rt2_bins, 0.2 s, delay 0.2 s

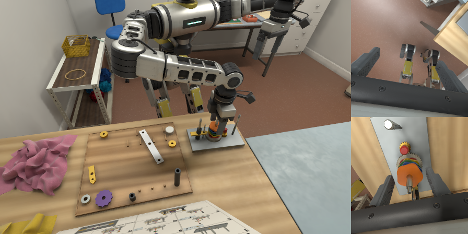R 453 -128 86, 0 0 -100, 92 -40 0, 62. L 362 178 256, 0 0 -100, 0 -100 0, 110. Base. Camera 741 -510 571, -59 40 -71, 54 84 2

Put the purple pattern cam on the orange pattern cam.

0 128 109 157 128 128 128 111 128 128 128 128 128 128 0 128 128 128
